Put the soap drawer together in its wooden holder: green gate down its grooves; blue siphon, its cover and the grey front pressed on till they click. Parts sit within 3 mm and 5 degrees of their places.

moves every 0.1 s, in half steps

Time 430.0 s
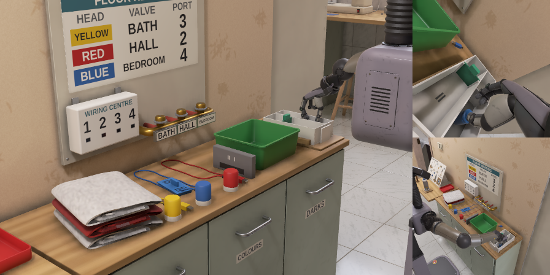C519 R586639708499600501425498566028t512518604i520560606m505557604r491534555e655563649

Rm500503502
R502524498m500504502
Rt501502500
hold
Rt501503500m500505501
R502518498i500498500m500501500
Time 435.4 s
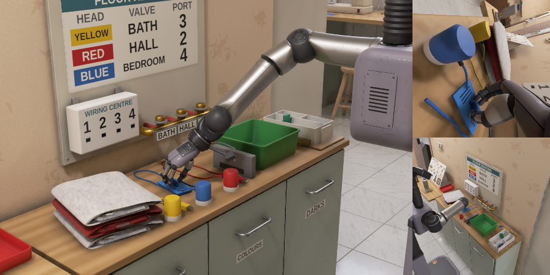C519 R478648600474591533420499440018t512524605i520555605m505555605r491534555e563563622

hold
hold
Rt501509500i498499500m498491500
Ri498492500
Ri498492500
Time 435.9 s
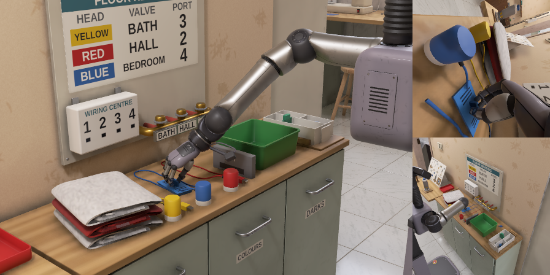C519 R479649600474591533420499440007t513530605i518552606m504547606r491534555e563563622

R500500500t500504500
Rt500506498i499496499
Rt500508498i499497500m500497499
Rt500509497i499496499m500496498
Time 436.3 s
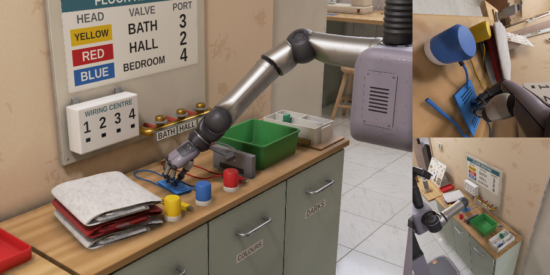C519 R479649600474591533420499440002t513532605i517547606m503547606r491534555e563563622

Rt500510497i499495499m500495498
Rt500510496m500494497
Rt500511496m501494497
hold
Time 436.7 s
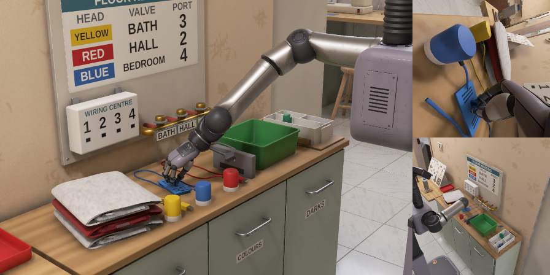C519 R479649600474591533420499440001t512533604i516547606m503546605r491534555e563563622

hold
R500492500
R497484504
R493476507
R490472511
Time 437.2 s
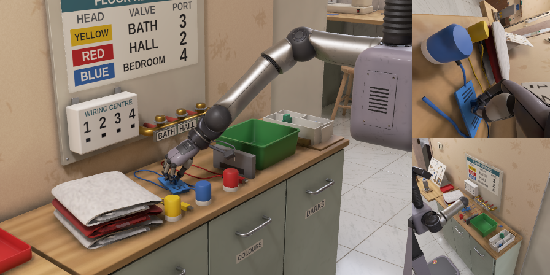C519 R478648601474591533420499440001t513533604i516547606m504546605r491534555e563562622

R490470515
R490472513
R492478511
hold
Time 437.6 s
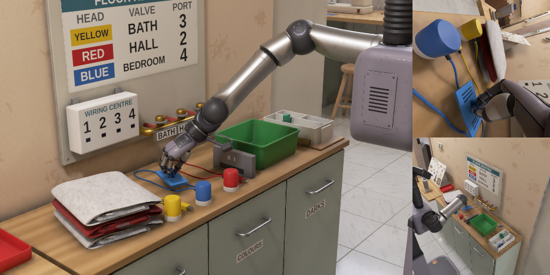C519 R476643603474591533420499440001t513533604i516547606m504546605r491534555e562557619

hold
R500496500
hold
hold
hold
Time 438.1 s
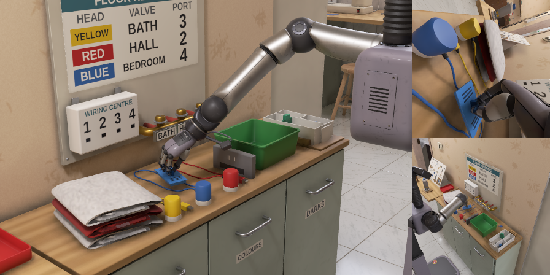C519 R476642603474591533420499440001t513533604i516547606m504546605r491534555e562556618

R506484503
R513468510500498500500
R530450527500496500500
R552442544500492498500
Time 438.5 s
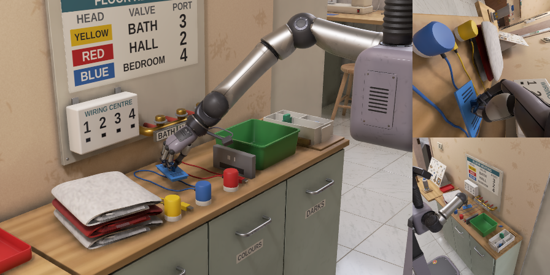C519 R478639605474591533421499439001t513533604i516547606m504546605r491534555e563552619

R577442564500492498500
R595448579498490500500
R608458589498492500500
R613466592498490500500
